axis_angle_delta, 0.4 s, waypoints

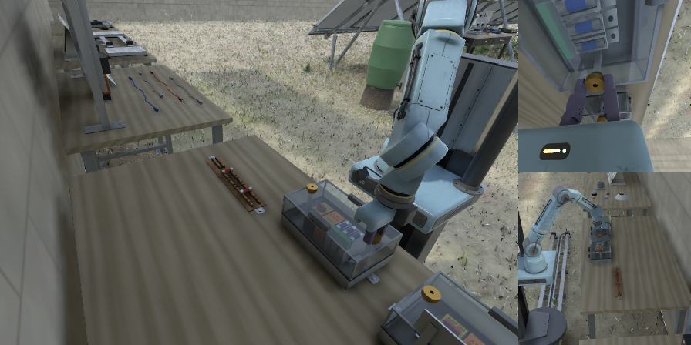R 506 229 109, 0 -1 -100, -100 -3 0, 26. Base. Camera 954 437 524, -46 -69 -56, -85 53 5

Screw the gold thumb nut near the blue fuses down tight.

position: 0.0 0.1 0.0; rotation: 0.00 0.00 -1.00 4.2; gripper: 1.8
base: 0.0 0.0 0.0
